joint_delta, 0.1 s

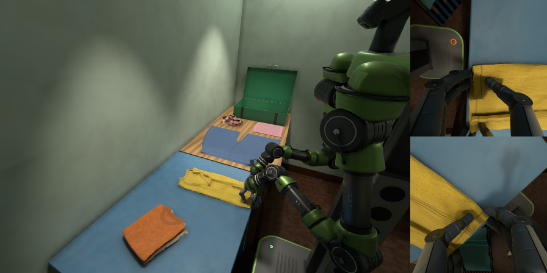R joints -29 -25 130 12 -62 163, 331 -53 18, 5 5 -100, -71 -70 -7, 22, tips 0 -18 145, 12 18 146, -12 24 147. L joints -41 -26 130 -29 -70 -138, 326 82 18, 8 0 -100, 100 -1 8, 24, tips 0 19 146, 12 -22 148, -12 -22 148. Torso joints 579. Base. Camera 247 808 742, 37 -81 -46, -90 -43 2

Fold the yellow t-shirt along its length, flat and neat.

R497509491498500504496t500503501i500496500m500499501 L510508492505503490485t500495500i500503499m500503499 B500500500
